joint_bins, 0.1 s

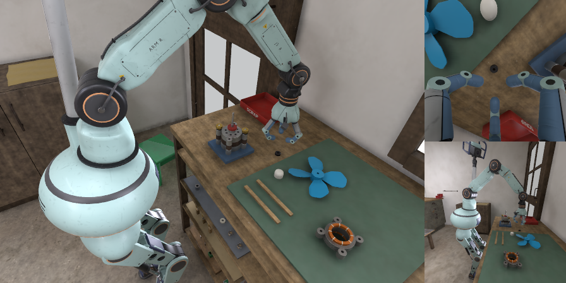R joints 15 38 94 3 40 -121, 507 -144 77, 1 -1 -100, -24 97 -1, 43, tips 0 -30 133, 25 14 132, -26 14 133. Torso joints 282. Base. Camera -101 -642 666, 42 65 -63, 85 -53 1

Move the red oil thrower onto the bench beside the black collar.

126 115 137 127 132 131 79 128 128 128 128 128 128 128 128 128 128 128 128 128
